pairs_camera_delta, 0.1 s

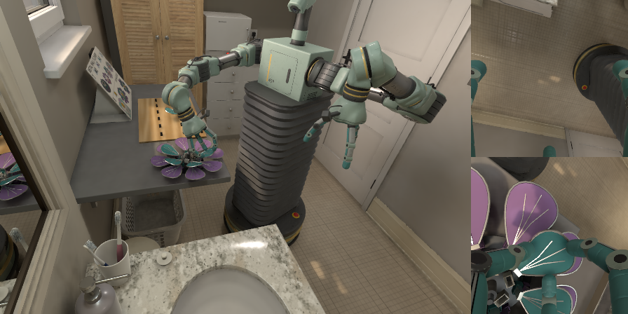R -114 -28 992, 40 78 48, 36 35 -86, 42, tips 0 -28 146, 27 14 146, -26 14 146. L 287 -29 725, -9 81 58, -88 -33 33, 142, tips 0 82 147, 71 -41 147, -71 -41 147. Base. Camera 645, 9 -81 -58

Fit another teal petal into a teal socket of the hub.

R: position x=-1 y=+2 z=+1 rotation rx=+0.0 ry=+0.0 rz=+0.1 grip=-15 thumb thumb_x=+0 thumb_y=+9 thumb_z=-3 index index_x=-14 index_y=-7 index_z=-5 middle middle_x=+14 middle_y=-8 middle_z=-6 | L: position x=+0 y=+0 z=+0 | base forward=+0 left=+0 turn_left=+0.0
